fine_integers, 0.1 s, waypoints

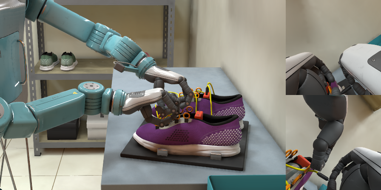R 640 -49 120, 70 16 -69, 69 5 72, 0, tips 18 38 106, 20 51 108, 7 44 63. L 640 -11 132, 33 -33 -89, -94 -3 -34, 5, tips 18 -32 107, 18 -62 108, 6 -43 74. Base. Camera 834 -1166 555, -23 92 -31, 97 24 1
64033,-4946,12026,16818,18929,8749,0,1780,3840,10638,1999,5124,10840,670,4444,6305,64026,-1149,13183,-21176,21860,-7505,547,1759,-3220,10691,1805,-6227,10806,633,-4307,7368,0,0,0

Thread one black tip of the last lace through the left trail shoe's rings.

64031,-5224,12813,16660,18963,8464,0,1871,4922,10013,2102,4084,10129,672,4450,6301,64025,-2259,12963,-21258,21865,-7721,602,1756,-3211,10692,1871,-6141,10806,630,-4338,7358,0,35,3
